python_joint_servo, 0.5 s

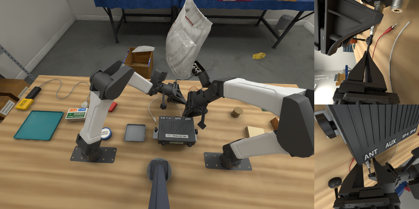R joints 22 -10 134 37 66 29, 252 -124 55, 12 49 -86, 1 87 49, 28. L joints 38 39 107 -24 33 67, 331 -123 54, -16 -94 -29, -3 29 -96, 4. Camera -88 4 634, 57 3 -82, 5 -100 0
right.servo_j([0.393, -0.177, 2.345, 0.646, 1.150, 0.500])
right.gripper.move(0.028)
left.servo_j([0.665, 0.681, 1.874, -0.425, 0.569, 1.164])
left.gripper.move(0.004)

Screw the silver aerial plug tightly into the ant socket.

right.servo_j([0.564, -0.110, 2.203, 0.805, 1.445, 0.599])
right.gripper.move(0.012)
left.gripper.move(0.002)
